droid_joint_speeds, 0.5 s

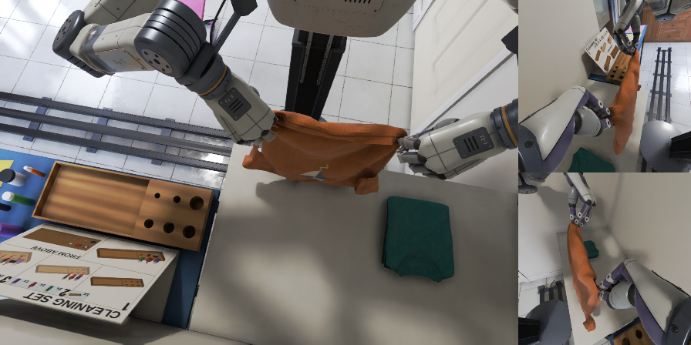R joints 45 46 -36 137 83 -85 34, 345 -84 397, -33 20 -92, 67 74 -7, 0, tips 14 41 124, 22 51 126, 3 51 126, -13 47 122, -28 49 109. L joints 28 57 -15 135 94 -85 18, 346 168 398, -32 -20 -92, -66 74 7, 0, tips 15 -39 125, 22 -52 126, 6 -52 126, -13 -47 121, -28 -49 109. Torso joints 849. Base. Camera 600 -39 893, -29 -8 -95, -19 98 -2

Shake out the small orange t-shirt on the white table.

[-0.02, 0.00, -0.01, -0.05, -0.11, 0.04, -0.03, 1.00, 0.000, 0.000, 0.000, 0.000, 0.000, 0.000, 0.000, 0.000, 0.000, 0.000, 0.000, 0.000, 0.000, 0.000, 0.000, 0.04, -0.05, -0.06, -0.06, -0.12, 0.02, 0.00, 1.00, 0.000, 0.000, 0.000, 0.000, 0.000, 0.000, 0.000, 0.000, 0.000, 0.000, 0.000, 0.000, 0.000, 0.000, 0.000, 0.000, 0.000, 0.000, 0.000]
